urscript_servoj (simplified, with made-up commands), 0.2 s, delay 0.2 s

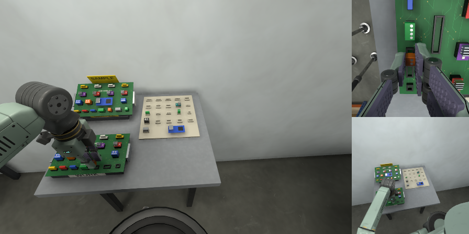R joints -95 101 77 129 73 92 -115, 541 168 75, 0 0 -100, 98 -20 0, 12. Torso joints 619. Base. Camera 234 -21 529, 67 -18 -72, -26 -96 0
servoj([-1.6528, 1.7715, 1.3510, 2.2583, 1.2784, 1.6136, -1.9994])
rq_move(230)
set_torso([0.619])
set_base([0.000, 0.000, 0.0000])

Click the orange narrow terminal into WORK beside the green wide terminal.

servoj([-1.6528, 1.7600, 1.3786, 2.2679, 1.3042, 1.5975, -2.0029])
rq_move(255)
